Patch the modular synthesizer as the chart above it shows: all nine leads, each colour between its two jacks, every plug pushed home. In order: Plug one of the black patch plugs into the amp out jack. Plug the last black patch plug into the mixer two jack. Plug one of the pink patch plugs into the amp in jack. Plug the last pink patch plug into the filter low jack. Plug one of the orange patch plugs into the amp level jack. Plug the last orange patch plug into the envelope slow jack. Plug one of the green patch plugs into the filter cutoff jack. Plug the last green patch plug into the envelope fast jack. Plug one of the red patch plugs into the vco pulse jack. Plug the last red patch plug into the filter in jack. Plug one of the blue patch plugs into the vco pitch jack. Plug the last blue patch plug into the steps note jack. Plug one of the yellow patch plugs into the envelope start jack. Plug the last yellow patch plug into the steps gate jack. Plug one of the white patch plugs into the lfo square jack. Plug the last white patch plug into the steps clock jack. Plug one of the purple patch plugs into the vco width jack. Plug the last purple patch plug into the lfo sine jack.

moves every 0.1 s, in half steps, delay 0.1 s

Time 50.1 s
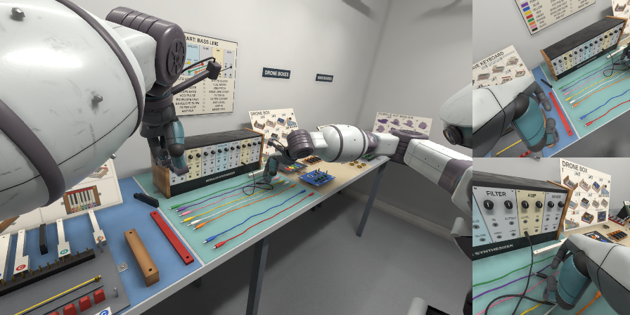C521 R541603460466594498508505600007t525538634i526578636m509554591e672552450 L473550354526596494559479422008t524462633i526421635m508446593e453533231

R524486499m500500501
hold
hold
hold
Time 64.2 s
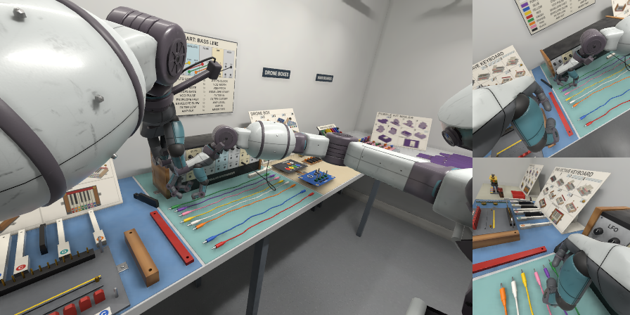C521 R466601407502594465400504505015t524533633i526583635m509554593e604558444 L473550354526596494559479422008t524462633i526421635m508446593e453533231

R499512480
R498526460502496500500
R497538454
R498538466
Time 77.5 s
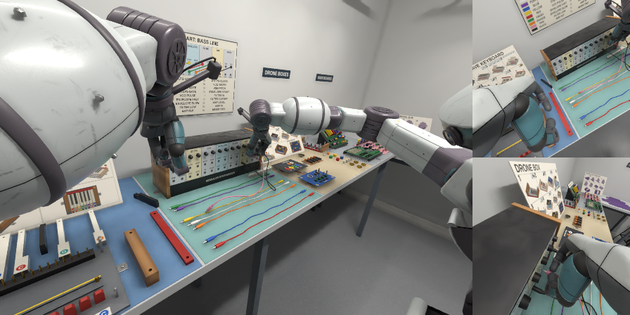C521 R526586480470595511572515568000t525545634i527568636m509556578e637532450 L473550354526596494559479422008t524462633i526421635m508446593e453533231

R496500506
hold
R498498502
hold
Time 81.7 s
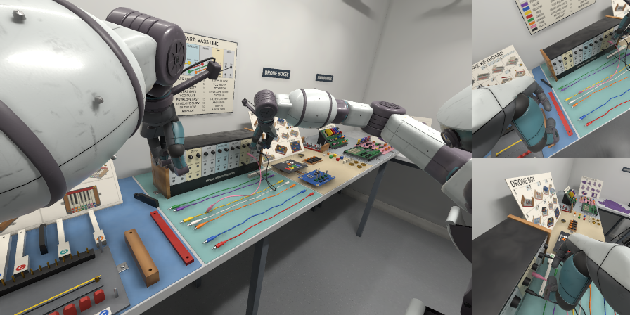C521 R530576477470594513572514568010t523538633i526581635m509555585e640528449 L473550354526596494559479422008t524462633i526421635m508446593e453533231

R520486393504466496500m500499505e540464492
R482504405502452498500i500498500e516490497
R453516419502444498500e498500500
R443518427502442500500m500500501e492508502
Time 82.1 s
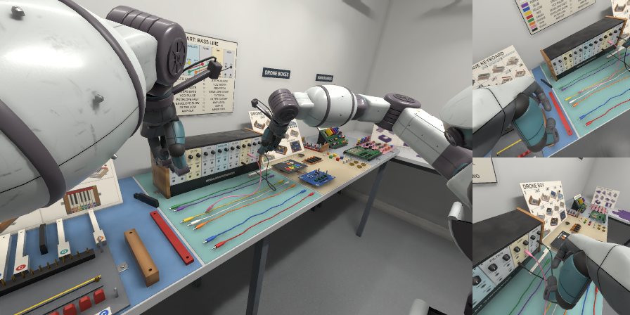C521 R533573454468594509551509585008t524538633i526579635m509554592e649521448 L473550354526596494559479422008t524462633i526421635m508446593e453533231

R442520429502442500500
R440516430500442502500
R440518430500442504500
R440518430500442504500
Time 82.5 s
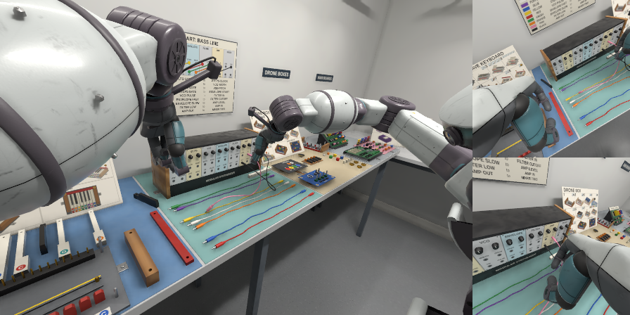C521 R521576440467594497513508599008t524538633i526578635m509554593e646523448 L473550354526596494559479422008t524462633i526421635m508446593e453533231

R438520430502444504500
R437522428502444506500
R435538426500450506500e468528504
R437554428498458504500e458528503
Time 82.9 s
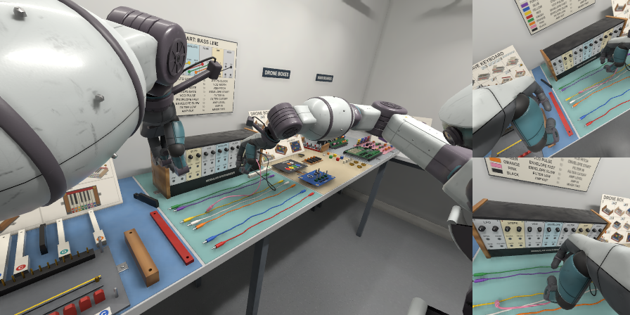C521 R509581425469594486474506596008t524538633i526578635m509554593e641528449 L473550354526596494559479422008t524462633i526421635m508446593e453533231

R444570433498472502500e448534501
R452574443500484502500e444538499
R463570456500492502500e452536499
R474552470e464528498
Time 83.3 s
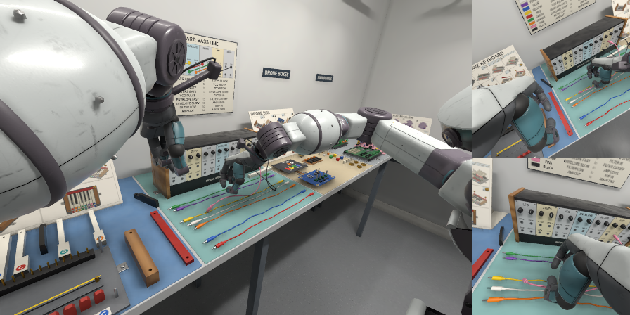C521 R499593413471594481458506591008t524538633i526578635m509554593e631534449 L473550354526596494559479422008t524462633i526421635m508446593e453533231

R489532483e482516499
hold
hold
R500502500
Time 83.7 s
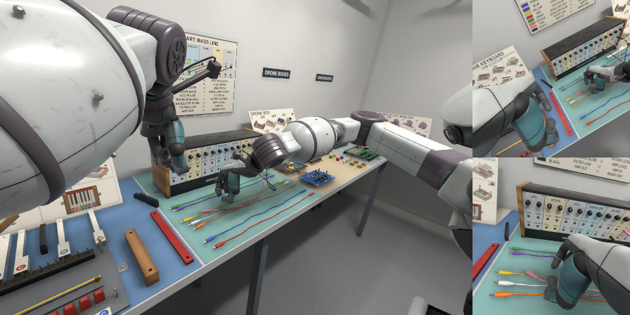C521 R495600408471594480457505590008t524538633i526578635m509554593e626537449 L473550354526596494559479422008t524462633i526421635m508446593e453533231

hold
hold
hold
hold
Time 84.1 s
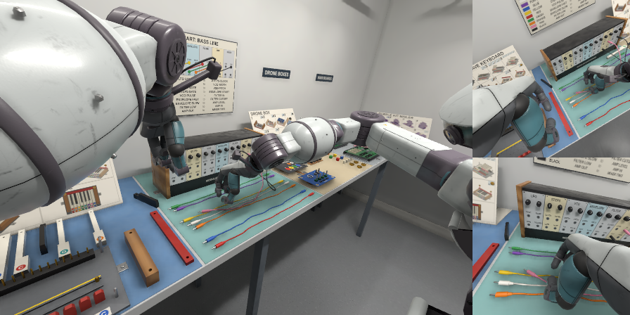C521 R495600408471594480457505590008t524538633i526578635m509554593e625537449 L473550354526596494559479422008t524462633i526421635m508446593e453533230

hold
R484506493
R467516484
R453522479500502500500
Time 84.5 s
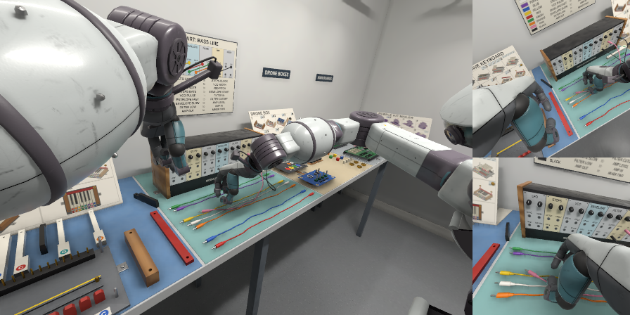C521 R493601408470593480457506590008t524538633i526578635m509554593e624538449 L473550354526596494559479422008t524462633i526421635m508446593e453533231

R451524477502502500500e443508487
R461526480e447506485
R473528488
R488524495
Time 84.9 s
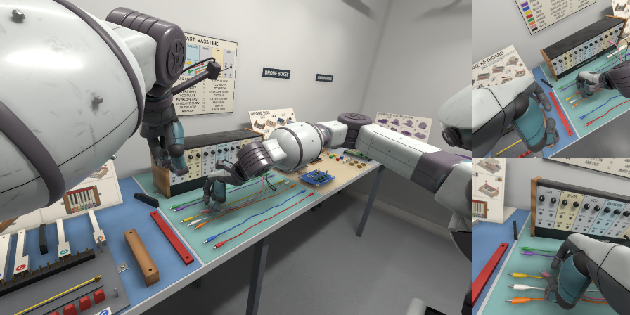C521 R485605404471594481458505591008t524538633i526578635m509554593e613540446 L473550354526596494559479422008t524462633i526421635m508446593e453533231

R498522498
R500512500
hold
hold
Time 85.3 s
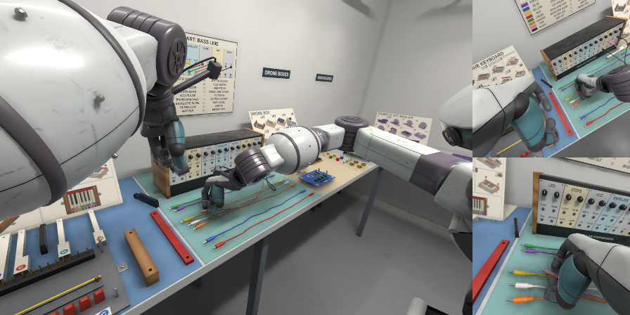C521 R484610403471594481458505591008t524538633i526578635m509554593e611543446 L473550354526596494559479422008t524462633i526421635m508446593e453533231

hold
Rt500501500i500498500
Rt501504500i501495500
Ri501495500
Rt500504500i500495500
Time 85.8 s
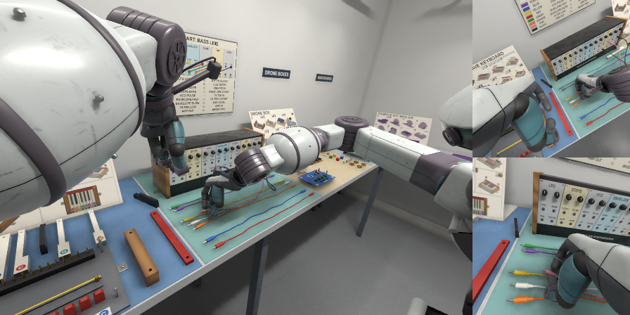C521 R484610403470594481458505591005t524539633i526576635m509554593e611543446 L473550354526596494559479422008t524462633i526421635m508446593e453533231

Rt500503500i501495500
Rt500503500i501495500
Rt500504500i501495500
Rt500504500i500495500
